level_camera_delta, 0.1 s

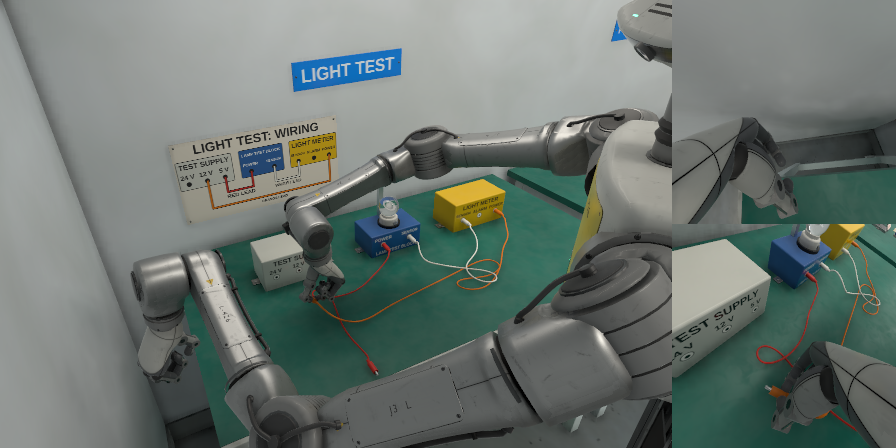R -87 731 839, -42 89 -18, 72 45 53, 0, tips 18 41 121, 19 62 122, 7 48 68, -11 47 60. L -322 668 605, 27 84 47, 57 -53 63, 9, tips 17 -33 122, 18 -69 124, 7 -47 80, -11 -43 71. Base. Camera 777, -2 52 85, 100 4 0

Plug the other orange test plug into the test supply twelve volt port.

R501502516496518505500t502522489i505479488m500499501r500499500 L500500500500500500501t500500501i500500500m500500500r500500500 B500500500
